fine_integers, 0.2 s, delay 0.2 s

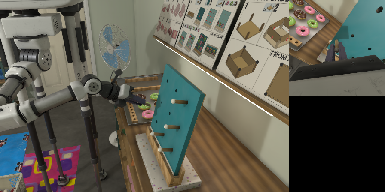R 459 434 1015, -19 83 -52, 64 51 57, 13. Base. Camera 1241 321 1430, -89 15 -44, 17 98 -2
45906,43367,101524,-7064,-22706,-11494,1287,0,0,0

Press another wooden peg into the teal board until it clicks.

56499,45110,103088,-8780,-19088,-13955,0,7,-2,-1
